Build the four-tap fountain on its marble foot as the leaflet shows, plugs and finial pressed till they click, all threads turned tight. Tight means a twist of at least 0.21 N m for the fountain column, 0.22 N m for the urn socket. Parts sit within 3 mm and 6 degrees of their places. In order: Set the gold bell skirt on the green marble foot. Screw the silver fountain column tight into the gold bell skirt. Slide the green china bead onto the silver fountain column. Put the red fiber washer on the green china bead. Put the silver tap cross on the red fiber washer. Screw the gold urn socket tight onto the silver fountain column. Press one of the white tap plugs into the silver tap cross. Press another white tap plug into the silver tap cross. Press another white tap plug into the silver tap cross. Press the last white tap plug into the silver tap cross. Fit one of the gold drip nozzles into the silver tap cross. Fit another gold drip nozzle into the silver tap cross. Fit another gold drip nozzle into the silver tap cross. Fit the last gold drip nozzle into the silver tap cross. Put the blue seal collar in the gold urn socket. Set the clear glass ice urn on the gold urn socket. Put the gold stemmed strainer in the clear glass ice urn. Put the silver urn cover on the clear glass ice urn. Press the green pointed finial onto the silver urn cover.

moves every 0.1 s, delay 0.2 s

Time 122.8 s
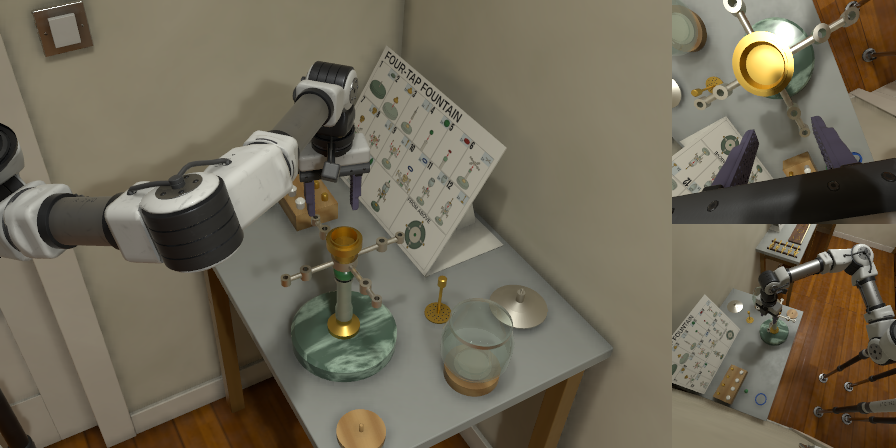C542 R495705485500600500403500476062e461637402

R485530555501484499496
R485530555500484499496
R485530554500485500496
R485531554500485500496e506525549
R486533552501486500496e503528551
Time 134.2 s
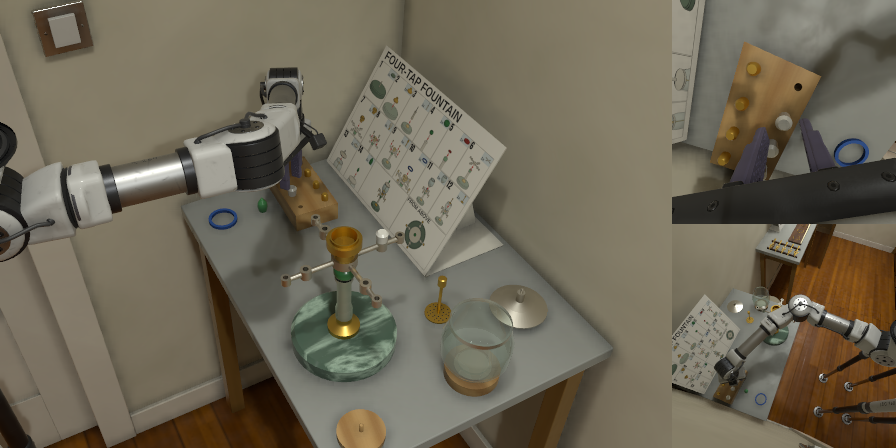C542 R474749554500600500452500413036e467665468

R500510500
hold
hold
hold
R500500500500500501464
hold
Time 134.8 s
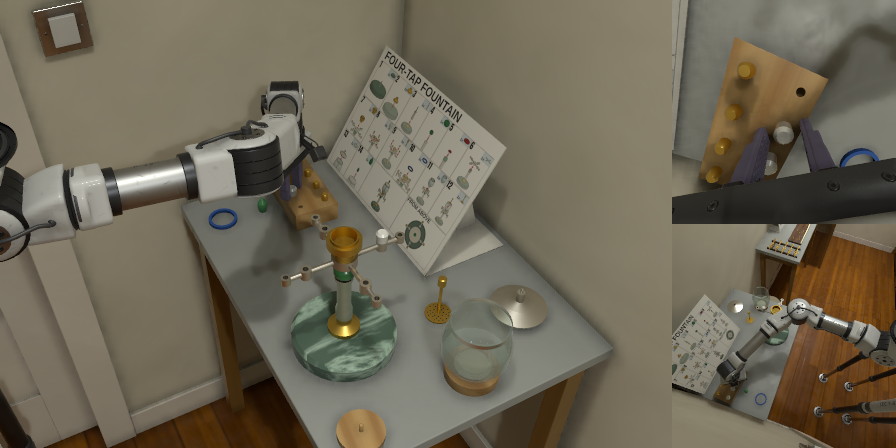C542 R474755554500600500452500412036e467669469

hold
hold
hold
hold
hold
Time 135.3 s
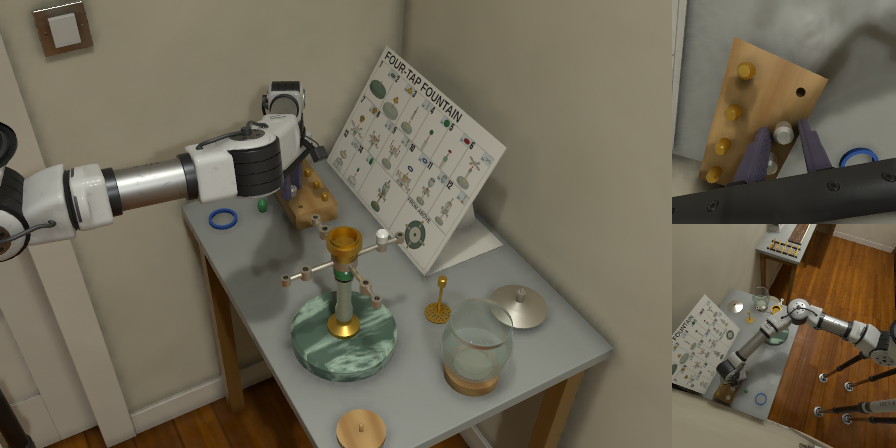C542 R474755554499600500452500413025e467669468

hold
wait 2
R500490500
R501478499
R502466494
R503459486
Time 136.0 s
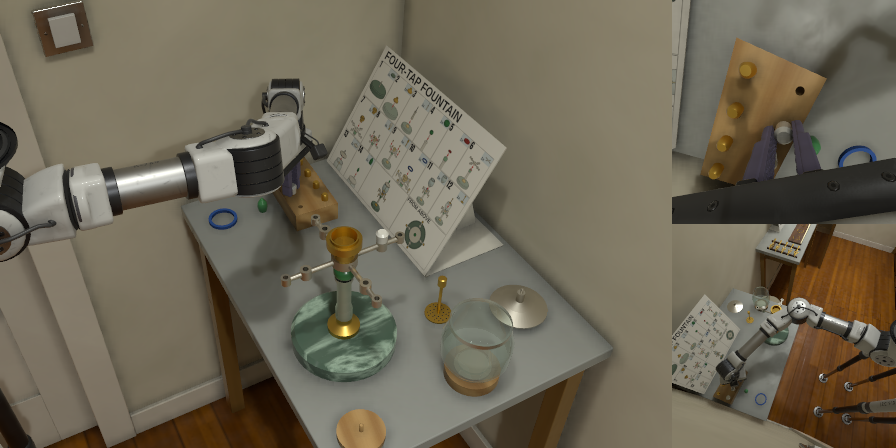C542 R474752554499600500452500412019e467668468

R505456474500500500500
R507457462
R509461454
R510466449
R511471447
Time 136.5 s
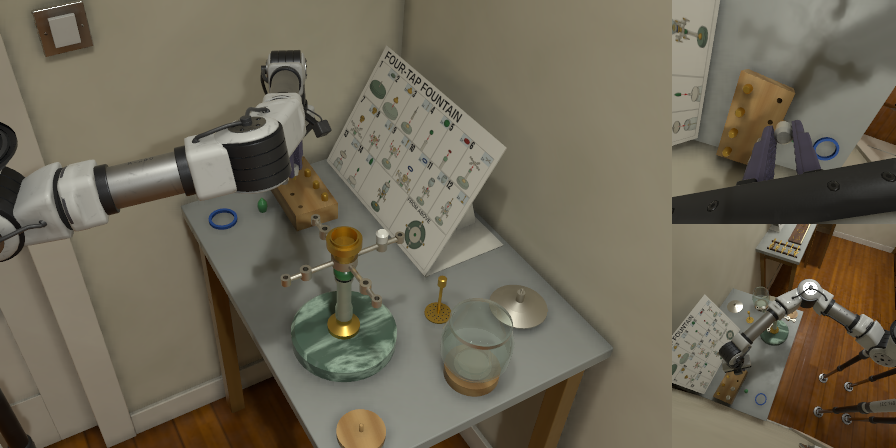C542 R476730541500600501452501412019e470655455

R512473445
R511474444
R511474444
R511474445
R511475446e484489451
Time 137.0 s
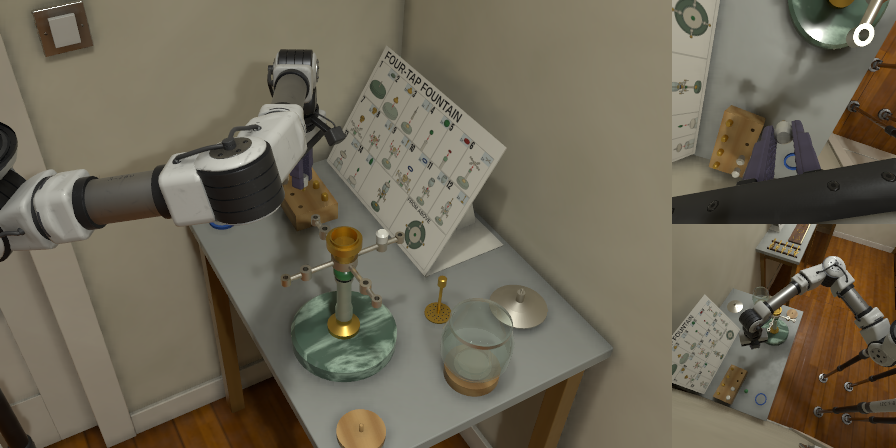C542 R482715512500600500452500412019e469643426

R510478450e483493456
R509483457
R507493468
R504502479
R503504489
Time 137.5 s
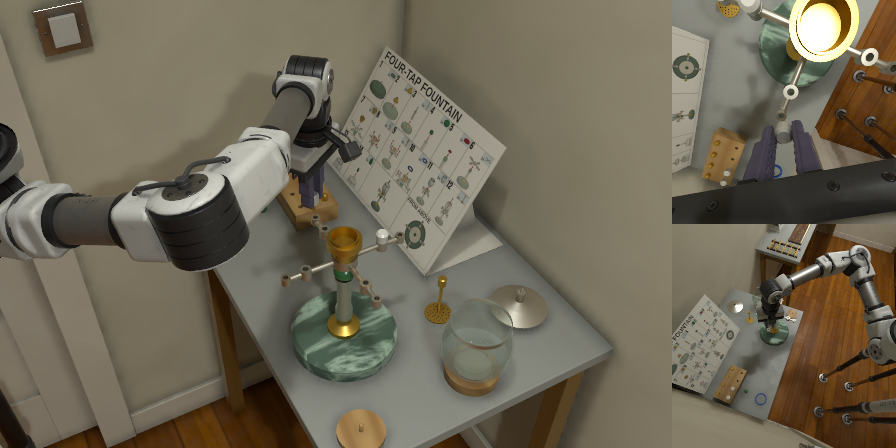C542 R488703486500600500452500412019e461637402

hold
hold
hold
R507505497e502499499
R512509494
R509511495
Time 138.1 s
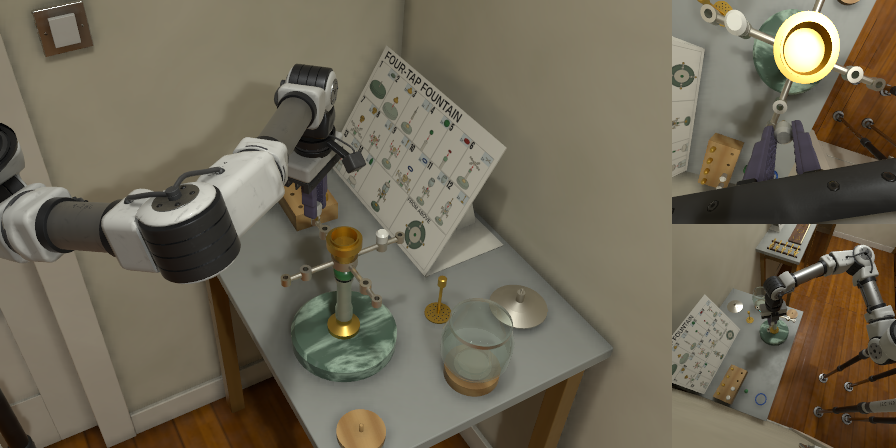C542 R489704482500600500452500412019e459637397

R504510498
R501505500
hold
hold
R500502500
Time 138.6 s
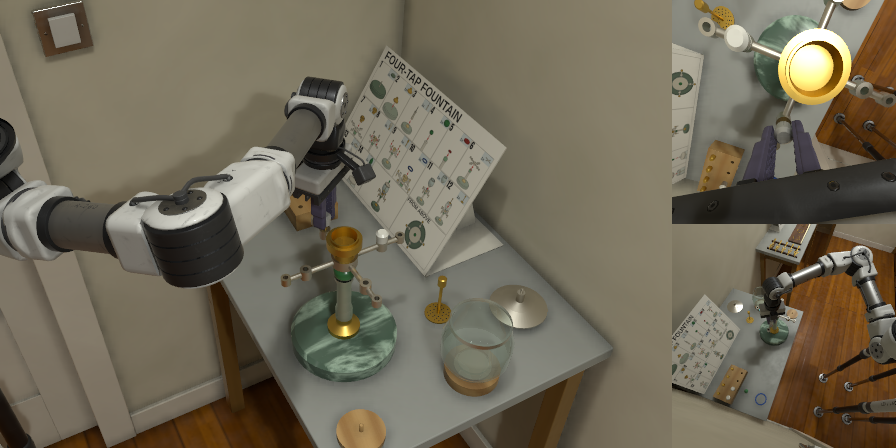C542 R492709481500600500452500412019e460639397

R500505500
R500507500
R500508500
R500508500
R500508500
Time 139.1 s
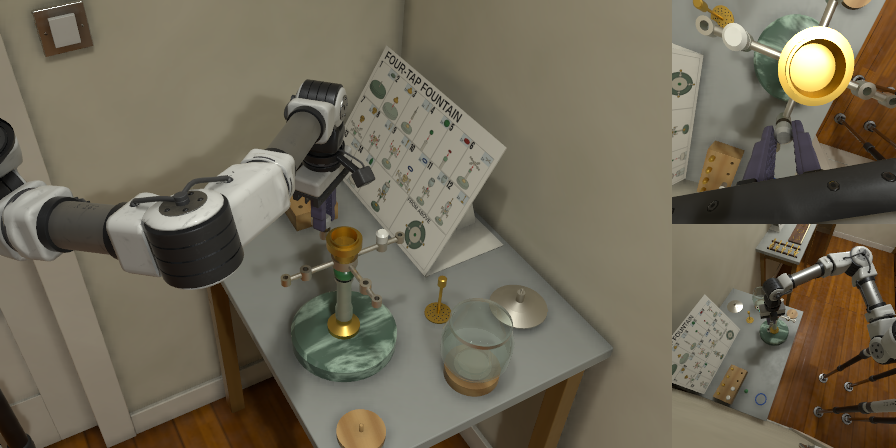C542 R492710480500600500452500412019e460639397

R500510500
R500512500
hold
hold
hold
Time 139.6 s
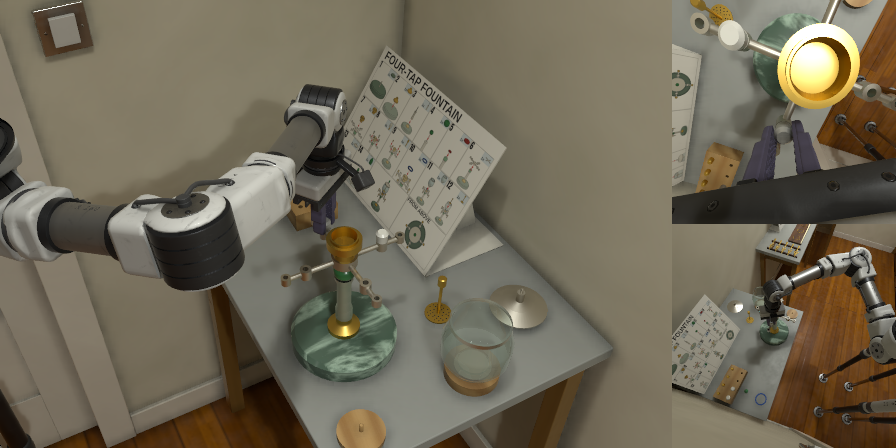C542 R492712480500600500452500412019e460640397

R500503500
R500499500
hold
R500498500
hold
hold
R500500500
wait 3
